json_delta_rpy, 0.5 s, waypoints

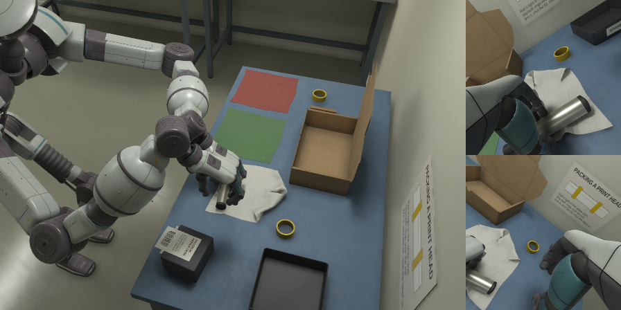R 859 -171 1042, -6 -2 -100, 99 11 -6, 50, tips 21 23 153, 30 93 154, 5 93 155. L 823 -2 879, 0 -1 -100, -99 -14 0, 40, tips 22 -26 153, 29 -87 155, 6 -86 155. Base. Camera 1096 -807 1939, -20 65 -74, 96 29 0

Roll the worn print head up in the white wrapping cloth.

{"right": {"position": {"x": -0.8, "y": -0.3, "z": 0.7}, "grip": 0.41, "thumb": {"thumb_x": 0.3, "thumb_y": -0.2, "thumb_z": 0.5}, "middle": {"middle_x": 0.0, "middle_y": -0.6, "middle_z": 0.1}}, "left": {"position": {"x": -0.3, "y": -0.2, "z": 0.1}, "rotation": {"roll": -0.1, "pitch": 0.1, "yaw": -0.2}, "grip": 0.14, "thumb": {"thumb_x": 0.2, "thumb_y": -9.5, "thumb_z": -0.4}, "index": {"index_x": 0.0, "index_y": 4.8, "index_z": 0.1}, "middle": {"middle_x": 0.0, "middle_y": 5.2, "middle_z": -0.8}}, "base": {"forward": 0.0, "left": 0.1, "turn_left": 0.0}}
